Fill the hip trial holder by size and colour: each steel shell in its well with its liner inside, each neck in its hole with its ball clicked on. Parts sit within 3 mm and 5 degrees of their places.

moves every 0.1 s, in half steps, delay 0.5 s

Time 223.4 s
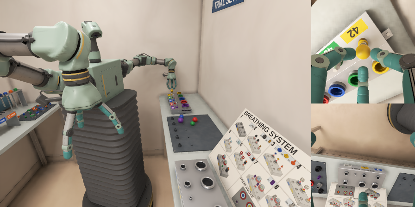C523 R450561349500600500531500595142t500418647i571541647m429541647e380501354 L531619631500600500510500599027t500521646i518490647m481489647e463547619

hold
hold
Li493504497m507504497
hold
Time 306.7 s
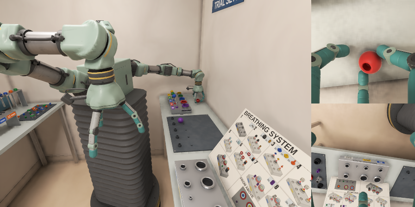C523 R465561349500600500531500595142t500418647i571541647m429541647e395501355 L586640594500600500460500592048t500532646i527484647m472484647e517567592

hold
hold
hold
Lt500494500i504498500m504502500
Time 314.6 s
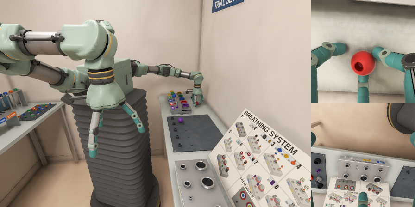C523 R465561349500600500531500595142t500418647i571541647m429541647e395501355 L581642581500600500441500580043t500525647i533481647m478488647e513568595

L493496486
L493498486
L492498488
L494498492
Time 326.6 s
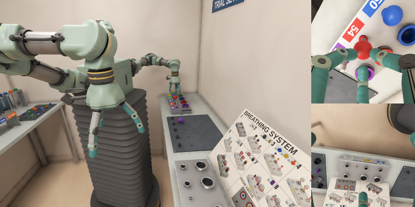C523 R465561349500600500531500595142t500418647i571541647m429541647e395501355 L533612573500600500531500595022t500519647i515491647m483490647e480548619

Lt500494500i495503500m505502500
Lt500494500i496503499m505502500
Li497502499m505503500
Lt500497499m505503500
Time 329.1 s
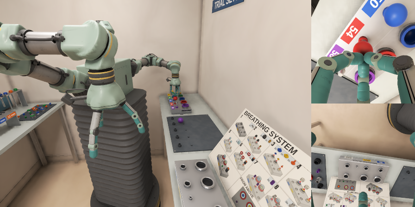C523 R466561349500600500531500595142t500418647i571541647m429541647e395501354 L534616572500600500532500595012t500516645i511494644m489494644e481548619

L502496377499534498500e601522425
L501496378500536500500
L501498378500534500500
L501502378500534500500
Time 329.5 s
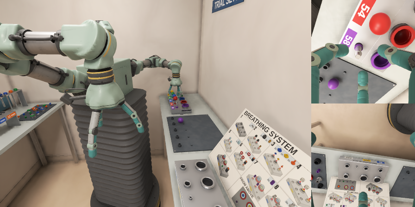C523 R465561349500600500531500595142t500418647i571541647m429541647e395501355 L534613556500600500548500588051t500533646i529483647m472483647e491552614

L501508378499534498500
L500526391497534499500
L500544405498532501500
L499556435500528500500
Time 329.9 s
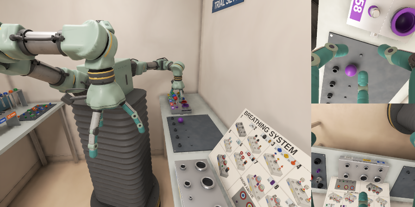C523 R465561349500600500531500595142t500418647i571541647m429541647e395501355 L535612534500600500566500575051t500534646i529483647m471483647e509557602

L498556462500522500500
L498540487499514498500
hold
L498504501
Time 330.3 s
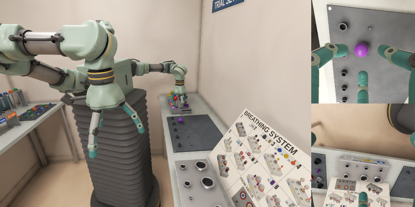C523 R465561349500600500531500595142t500418647i571541647m429541647e395501355 L535615512500600500581500559051t500534646i529483647m471483647e524561584

hold
hold
hold
L499498503
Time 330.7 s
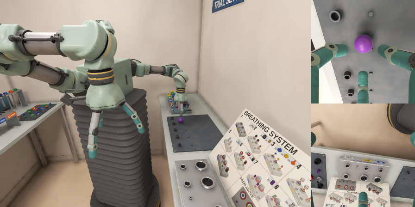C523 R465561349500600500531500595142t500418647i571541647m429541647e395501355 L535625505500600501587500549051t500534646i529483647m471483647e528567575

hold
L501498504
L501498504
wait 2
L498518501
L498538501
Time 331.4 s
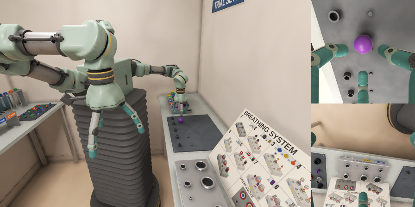C523 R465561349500600500531500595142t500418647i571541647m429541647e395501354 L535625505500600500588500548051t500534646i529483647m471483647e528567575

L497556502
L498556501
L498550501
L498538501
L498520501
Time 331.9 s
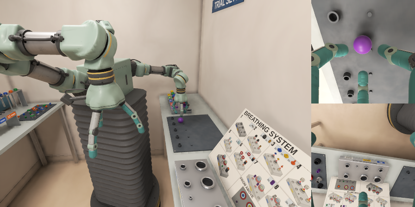C523 R465561349500600500531500595142t500418647i571541647m429541647e395501354 L536626505500600500587500548051t500534646i529483647m471483647e528567575

hold
hold
hold
hold
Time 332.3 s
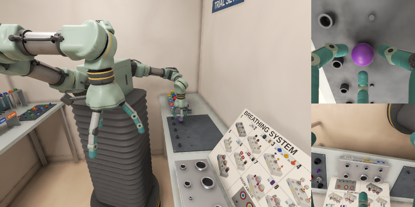C523 R465561349500600500531500595142t500418647i571541647m429541647e395501354 L536636505500600500587500549051t500534646i529483647m471483647e527573575

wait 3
Lt500495500i496502500m505503500
L498498501
Li496502500m505503500
Lt500495500i496503500m505503500
Li496503500m505503500
Lt500496500i496503500m505503500
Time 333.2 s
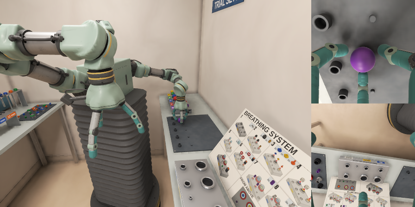C523 R465561349500600500531500595142t500418647i571541647m429541647e395501354 L536639505500600500587500548051t500533646i529483647m471483647e526575575

Lt500499499i497501499m503502498
Lt500494498i491504497m508505496
Lt500489496i486507494m514508493
Lt500488496i484508493m516509493
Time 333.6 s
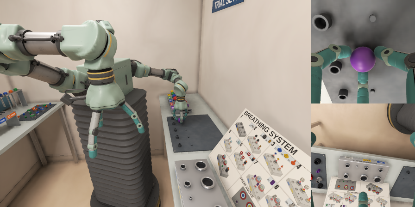C523 R465561349500600500531500595142t500418647i571541647m429541647e395501354 L536639505500600500587500548038t500527646i524486647m477487647e526575575

L498488501500496500500
L498472501500492500500
L499448506500484500500i485508493
L498428511500476500500t500489495
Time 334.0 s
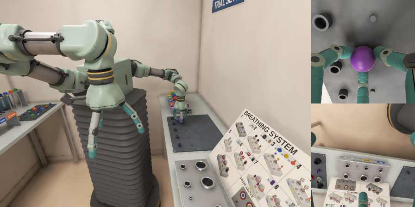C523 R465561349500600500531500595142t500418647i571541647m429541647e395501354 L535639505500600500587500548036t500526646i523487647m479488647e526575575

L498410528500468500500
L496402551500462500500
L497412580500458500500
L495438605498458501500
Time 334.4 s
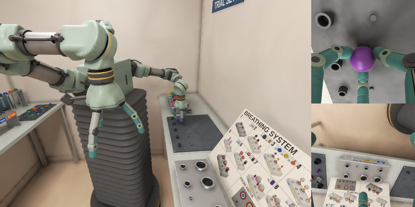C523 R465561349500600500531500595142t500418647i571541647m429541647e395501354 L535636505500600500586500551034t500525646i523487646m479488646e527574575

L495466623498456501500
L495486630500456500500
L495496630500458500500
L496500624500460500500
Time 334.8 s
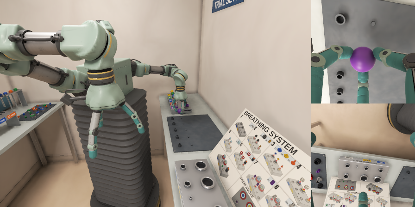C523 R465561349500600500531500595142t500418647i571541647m429541647e395501355 L535620511500600500574500568034t500525646i523487646m479488647e526567579

L496502607500464500500
L496504586503470501500
L497504556503480501500
L498502528
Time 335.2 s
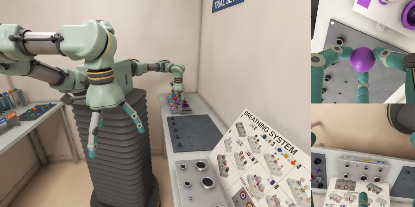C523 R465561349500600500531500595142t500418647i571541647m429541647e395501354 L535615532500600500552500585034t500525646i522487646m479488647e514561597

hold
hold
hold
hold
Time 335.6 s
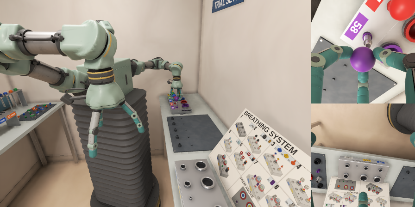C523 R465561349500600500531500595142t500418647i571541647m429541647e395501354 L534615551500600500533500594034t500525646i522487646m479488647e498556610

hold
L500504500
L502512499
L502516499
L500516500
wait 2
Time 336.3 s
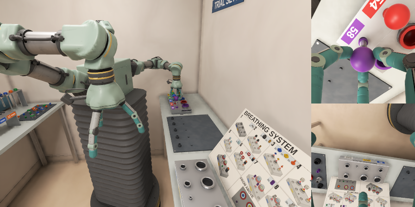C523 R465561349500600500531500595142t500418647i571541647m429541647e395501354 L534616553500600500531500595034t500525646i522487646m479488647e495555612

hold
Lt500492497i489507495m512506495
Lt500497499i496502498m504502498
Lt500501500i501500500m499500500
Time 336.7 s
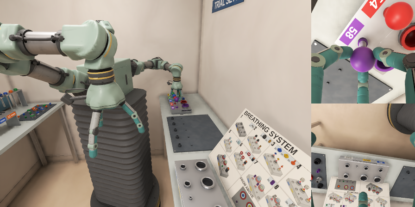C523 R465561349500600500531500595142t500418647i571541647m429541647e395501354 L535618553500600501531499595034t500525646i522487646m479488647e496556611

Lt500502500i502499500m498499500
Lt500503500i502498500m497499500
Lt500503500i502498500m498498500
Lm498499500
Lm497498500
Li501500500
L497498499t500501500
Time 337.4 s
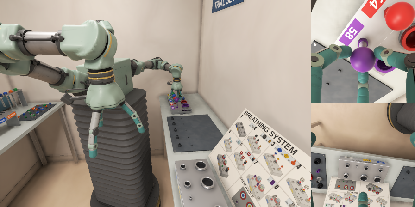C523 R465561349500600500531500595142t500418647i571541647m429541647e395501354 L535619553500600501531499595039t500527646i524486646m477487647e496556611

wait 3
L498482501
L498466501
L498452501
L496454501
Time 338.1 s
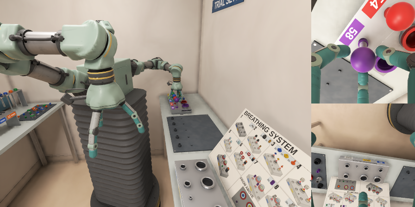C523 R465561349500600500531500595142t500418647i571541647m429541647e395501354 L534619553500600501531499595046t500531646i527485646m473485647e496556611

L497468499
L498484501
hold
hold
hold
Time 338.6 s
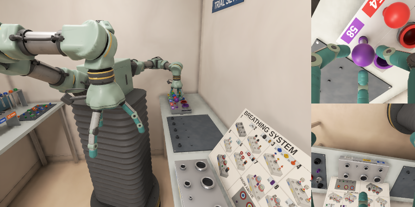C523 R465561349500600500531500595142t500418647i571541647m429541647e395501354 L534615553500600500531500595046t500531646i527485646m473485647e496555612

Lt500496501i496502500m505503500
hold
Lt500496500i496502500
Lt500494500i496502500m505503500
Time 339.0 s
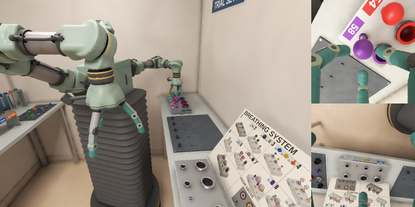C523 R465561349500600500531500595142t500418647i571541647m429541647e395501354 L534611553500600500531500595046t500531646i527485646m473485647e496554612

Lt500494500i496502500m505503500
Lt500495500i496502500m505503500
Lt500495500i496502500m505503500
Lt500495500i496502500m505503500
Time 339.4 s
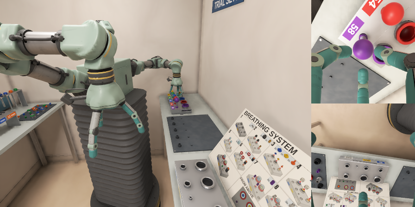C523 R465561349500600500531500595142t500418647i571541647m429541647e395501354 L534611553500600500531500595038t500527647i524486647m477487647e496554612

Lt500495500i496503500m505503500
Lt500495500i496503500m505503500
Lt500495500i496503500m505503500
Lt500495500i495502500m505503500
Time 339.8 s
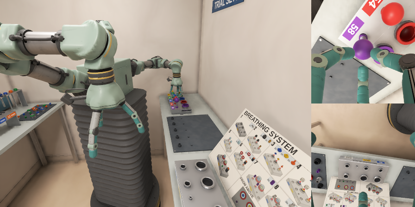C523 R465561349500600500531500595142t500418647i571541647m429541647e395501354 L534611553500600500531500595027t500521647i519489647m482490647e496554612

Lt500495500i495502500m505503500
Lt500495500i495502500m505503500
Lt500495500i495503500m505503500
Lt500495500i495503500m504502499
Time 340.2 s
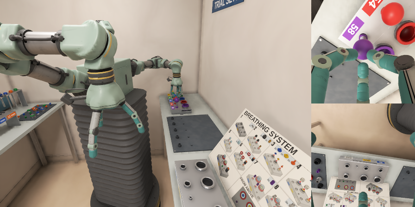C523 R465561349500600500531500595142t500418647i571541647m429541647e395501354 L534611553500600500531500595015t500515647i515492647m488493647e496554612

L498502501i495503500
L498508501t500496498i496502498m505504497
L498516501t500494497i495503496m507504496
L498522501
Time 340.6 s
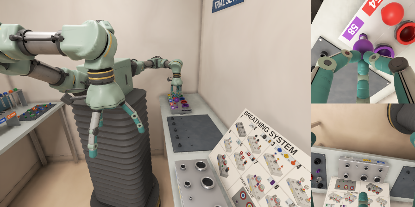C523 R465561349500600500531500595142t500418647i571541647m429541647e395501354 L534611553500600500531500595003t500509647i509494647m493496648e496554612

L497528502i494504497m507505496
L497536502t500489494i487508492m514509491
L497536502498500501500t500476484i472516477m528518476
Lt500465472i461522459m539523457
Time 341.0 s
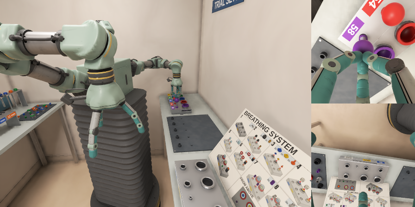C523 R465561349500600500531500595142t500418647i571541647m429541647e395501354 L534612553500600501531500595000t500507648i507495648m494496648e496554612

Lt500464471i461523457m540524454
Li462522459m540524455
L495528503t500466472
hold
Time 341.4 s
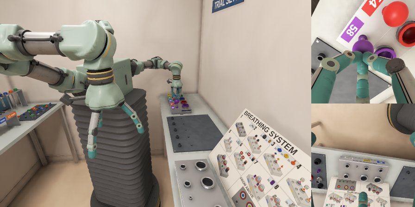C523 R465561349500600500531500595142t500418647i571541647m429541647e395501354 L535615553501600500531499595000t500507647i507496647m495496647e495555612

hold
L495510503t500470476i466520465m536522462
L495492503t500489490i484509486m517511484
L497474502t500514499i509495499m491496498
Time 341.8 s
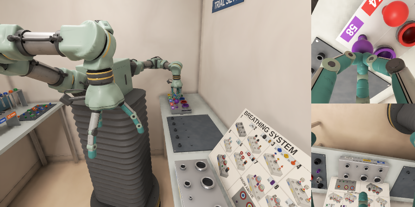C523 R465561349500600500531500595142t500418647i571541647m429541647e395501354 L535615553502600500530500595000t500505646i505497645m495496646e495555612

L496450501t500521500i519489501m481489500
L493422500t500520502i518489503m482489502
L490402500t500512502
L486396500
L478404500t500501500
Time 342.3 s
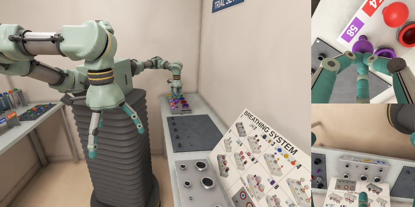C523 R465561349500600500531500595142t500418647i571541647m429541647e395501354 L535614553500600500531500595000t500507645i506497645m495497646e495555612

L476424500
L476444500
L483466500
hold
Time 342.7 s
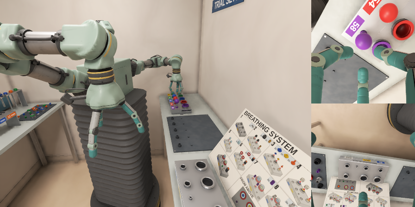C523 R465561349500600500531500595142t500418647i571541647m429541647e395501355 L534600553500600500531500595038t500528647i523487646m477487646e495552612

hold
hold
hold
hold
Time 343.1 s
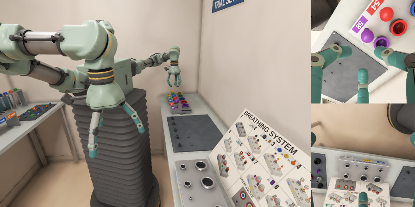C523 R465561349500600500531500595142t500418647i571541647m429541647e395501354 L530587553500600500531500595039t500528646i524487647m476486647e496549612

hold
hold
hold
hold
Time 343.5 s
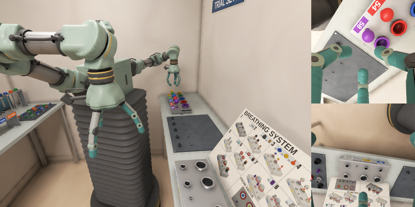C523 R465561349500600500531500595142t500418647i571541647m429541647e395501354 L529586553500600500531500595040t500528646i524487647m476486647e496548611

hold
hold
hold
hold
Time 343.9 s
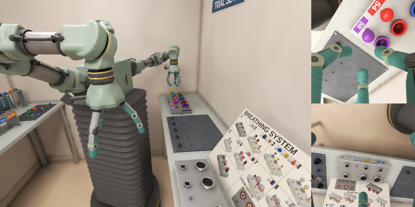C523 R465561349500600500531500595142t500418647i571541647m429541647e395501354 L529587553500600500531500595040t500528646i524487647m476486647e496548611

done
